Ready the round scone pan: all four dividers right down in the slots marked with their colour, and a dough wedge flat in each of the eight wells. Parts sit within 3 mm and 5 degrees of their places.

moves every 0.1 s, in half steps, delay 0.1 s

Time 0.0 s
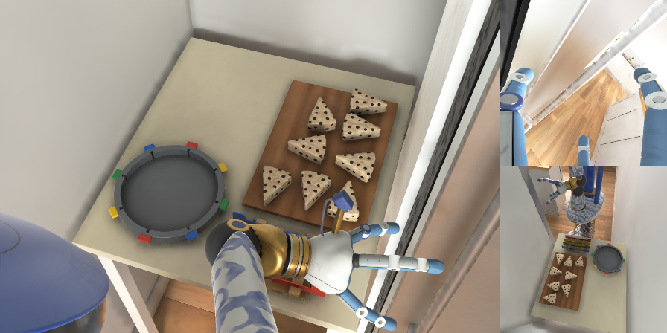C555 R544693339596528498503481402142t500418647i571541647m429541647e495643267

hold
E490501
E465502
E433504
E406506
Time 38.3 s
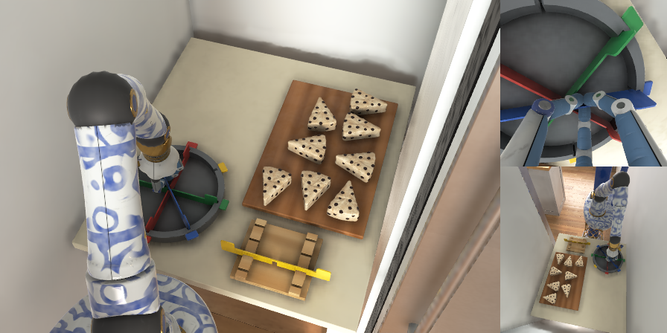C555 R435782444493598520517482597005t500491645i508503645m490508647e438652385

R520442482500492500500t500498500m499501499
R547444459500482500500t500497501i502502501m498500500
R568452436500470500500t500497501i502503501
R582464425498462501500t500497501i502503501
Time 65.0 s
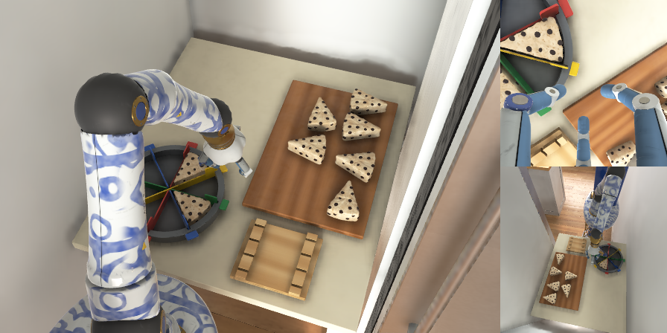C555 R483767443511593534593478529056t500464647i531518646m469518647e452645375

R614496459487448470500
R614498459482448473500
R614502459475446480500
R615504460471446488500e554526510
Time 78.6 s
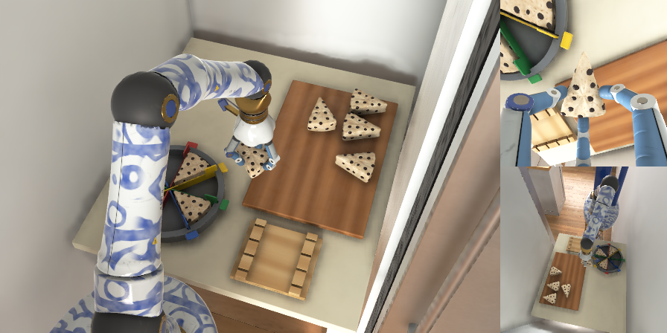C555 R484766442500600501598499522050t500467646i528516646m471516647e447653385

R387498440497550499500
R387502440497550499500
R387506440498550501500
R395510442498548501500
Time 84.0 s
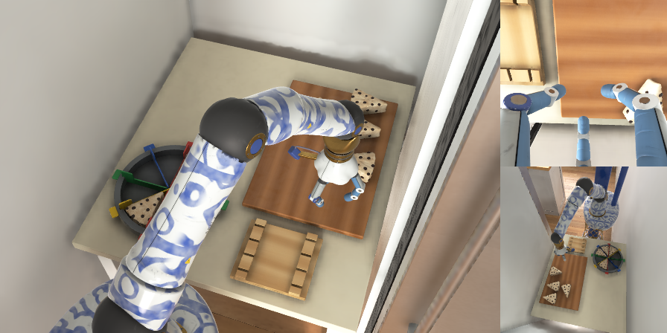C555 R533772426500600501573499569056t500464646i531518647m469518647e485662381

B533500498
B537500497
B538500497
B536500497
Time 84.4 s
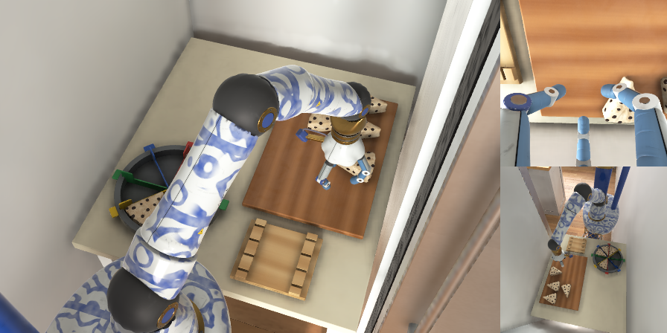C555 R538773438500600501573500568056t500464646i531518647m469518647e490662394

B533500498
B528500498
B521500498
B512501499
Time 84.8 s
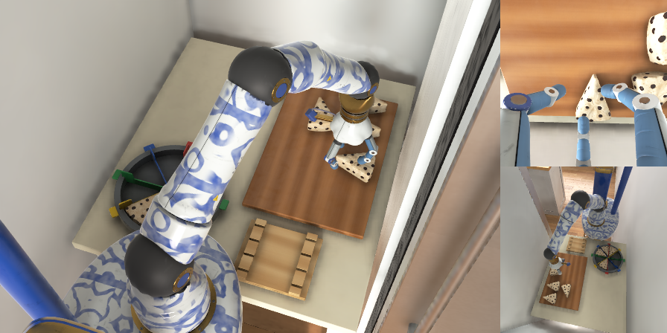C555 R544773452500600501574500567056t500464646i531518647m469518647e495662407

hold
hold
hold
hold
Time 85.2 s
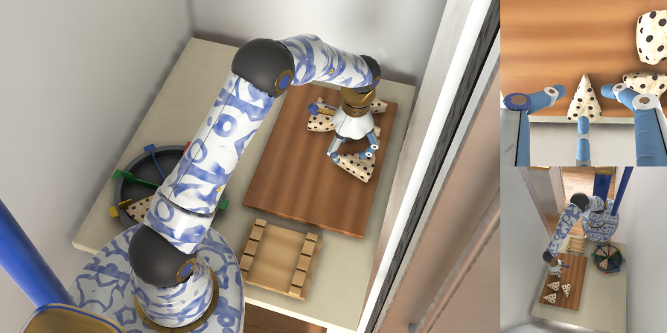C555 R545773454500600501574500567056t500464646i531518647m469518647e496662410

R500500500
hold
hold
R519502496t500498500i502501500m498501500
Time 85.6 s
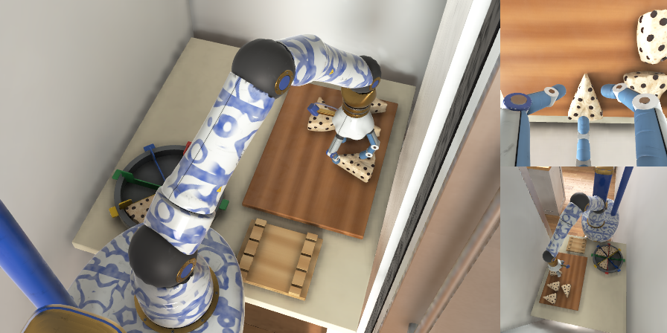C555 R545773454500600501574500567056t500464646i531518647m469518647e496662410

R539506490t500496500i504502500m497502500
R548508489i503502500
R544506490499500498500
R527504494
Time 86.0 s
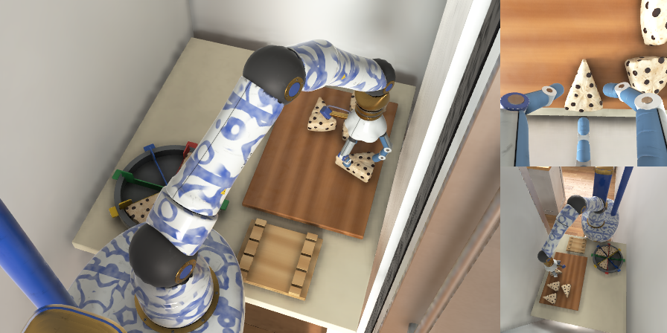C555 R553774453500600501574500567063t500460646i534520647m466519647e500665410

hold
R500500500500500500500
hold
R500502500
R500510500
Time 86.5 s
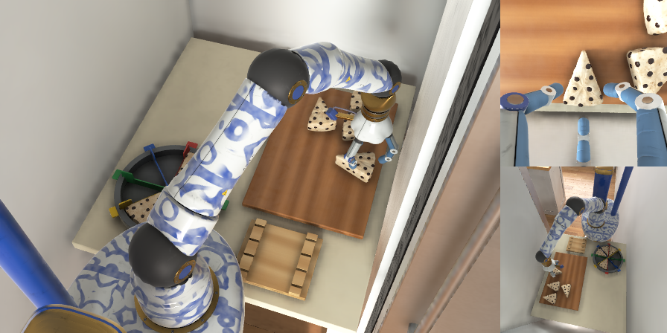C555 R555774452500600500574500567064t500460646i534520647m466520647e501667410

R500518500500502500500
R500524500
R500524500
R500520500
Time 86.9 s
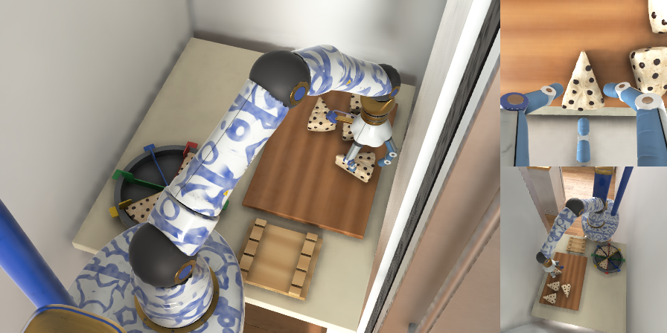C555 R555779452500600500575500567064t500460646i534520647m466520647e503670411

R500516500
hold
hold
hold
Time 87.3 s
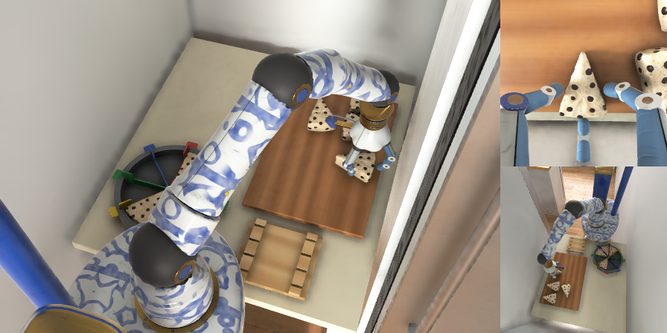C555 R555781452500600500575500567064t500460646i534520647m466520647e503671411

Rt500505500i495497500m505497500
Rt500510500i490494500m510494500
Rt500508501i494496500m506496500
Rt500502500i496498499m504498499
Rt500503498i494496497m506497497
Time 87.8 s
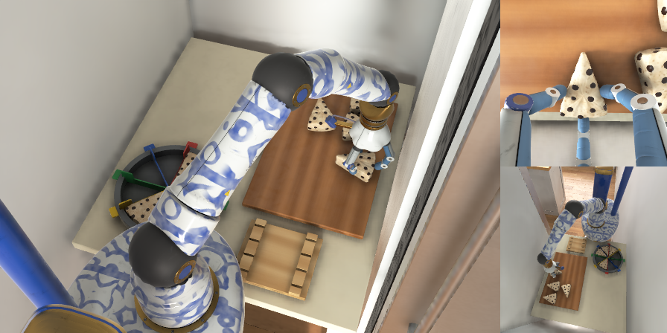C555 R555781452500600500575500567052t500466647i529517647m471517647e503671411

hold
R500492500t500508499i492495498m509495498
R500478500t500508499
R492460498
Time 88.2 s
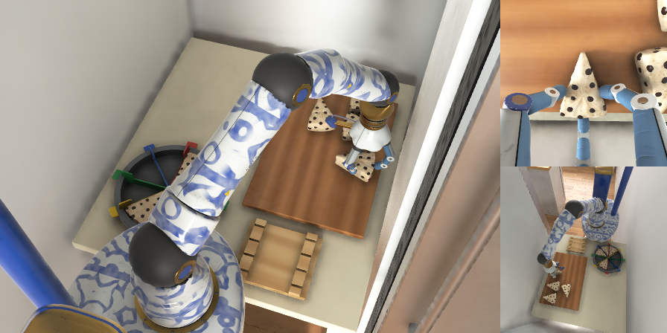C555 R555781452500600500575500567051t500465646i529516646m472516646e503670411

R481446496500498500500i492495498
R452446494500494500500
R417458491498490501500
R392470487498488501500
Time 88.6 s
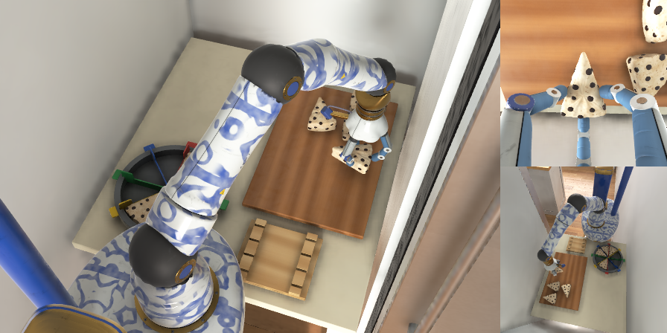C555 R550771451500600500573499568050t500467647i528516647m472517647e498662408

R381478484498486501500
R378486484499486503500
R378490484499486503500
R378492484498486501500
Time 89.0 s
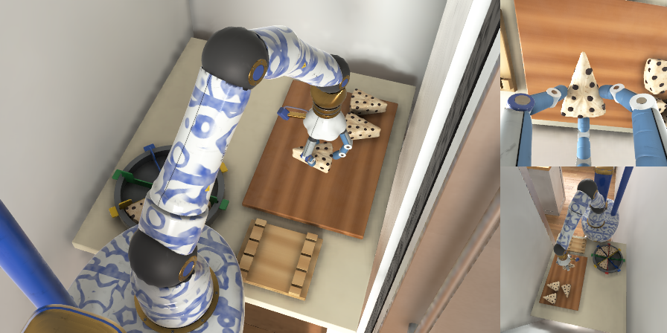C555 R525766448500600500566500575049t500467647i528516647m472516647e484649403

R378494484498486501500i492497498m507494497
R378496484498486501500
R379498486498486501500
R379502486499486503500
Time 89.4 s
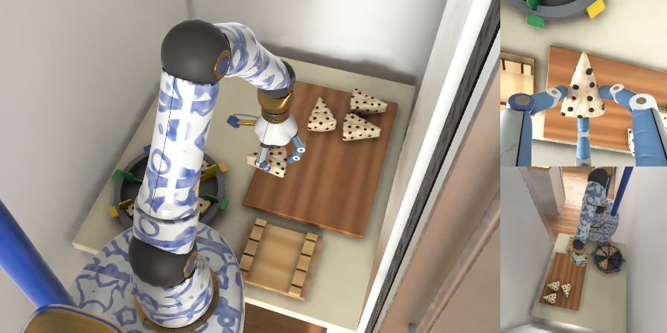C555 R499765444501600500558500582049t500467647i528516647m472516647e471641398

R378504484499486503500
R383508485500486500500
R392514487500488500500
R416518490499490503500m508497498
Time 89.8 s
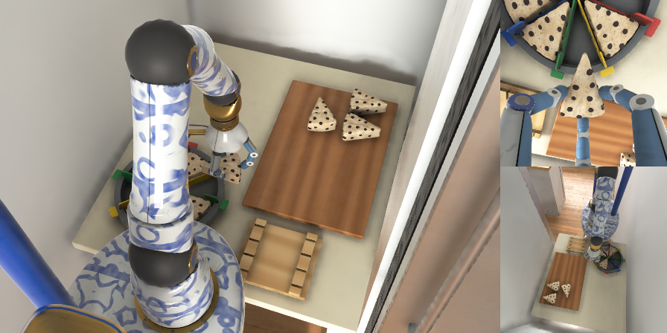C555 R470767440501600500548499588048t500467647i527516647m472515646e458638394

R448520494499494503500
R474516498
hold
R499500498
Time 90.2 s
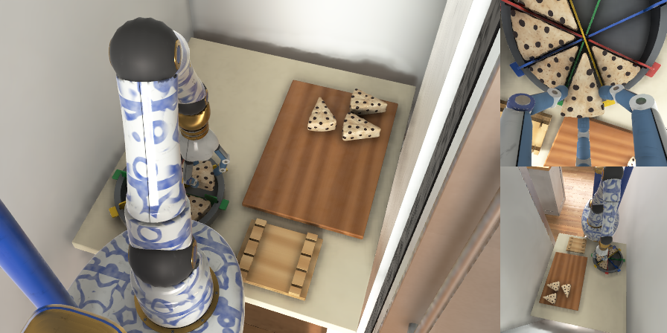C555 R459770439500600500545500590048t500467647i527516647m472516647e456638396

hold
hold
R501512504500496500500
R503526508501494502500
